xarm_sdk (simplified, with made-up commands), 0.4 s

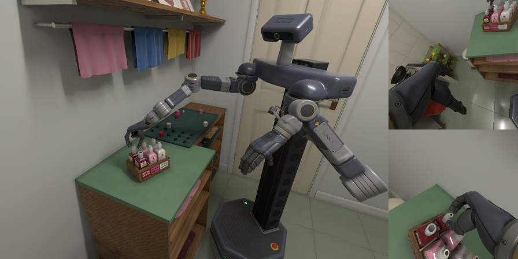R 716 -109 163, 18 8 -98, 89 -43 13, 27, tips 15 25 124, 24 67 126, 6 68 126, -10 41 61, -22 40 54. L 293 294 264, 0 0 -100, -100 0 0, 96, tips 15 12 123, 21 -106 124, 4 -106 125, -13 -107 122, -28 -104 102. Base. Camera 677 765 678, -26 -85 -45, -96 28 4
right.set_servo_cartesian([716.4, -109.0, 163.0, 172.7, -8.7, 65.5])
right.set_gripper_position(238)
right.move_thumb(15.0, 25.4, 124.2)
right.move_index(23.7, 66.8, 125.7)
right.move_middle(6.0, 67.7, 126.2)
right.move_ring(-10.1, 40.6, 61.1)
right.move_little(-22.0, 40.4, 53.8)
left.set_servo_cartesian([293.4, 294.0, 264.1, 179.9, 0.0, -90.0])
left.set_gripper_position(850)
left.move_thumb(15.1, 12.0, 123.1)
left.move_index(21.1, -105.7, 124.2)
left.move_middle(4.0, -106.2, 125.3)
left.move_ring(-12.5, -106.9, 121.5)
left.move_little(-28.1, -104.4, 102.2)
base.move(0.0, 0.0, 0.0)

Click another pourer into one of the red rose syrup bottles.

right.set_servo_cartesian([717.7, -109.3, 163.6, 176.4, -4.7, 65.1])
right.set_gripper_position(222)
right.move_thumb(15.0, 26.9, 124.1)
right.move_index(24.1, 66.7, 125.3)
right.move_middle(6.2, 66.6, 125.0)
right.move_ring(-10.1, 40.5, 64.6)
right.move_little(-21.4, 39.6, 58.3)
left.set_servo_cartesian([293.2, 294.2, 264.0, 180.0, 0.0, -90.0])
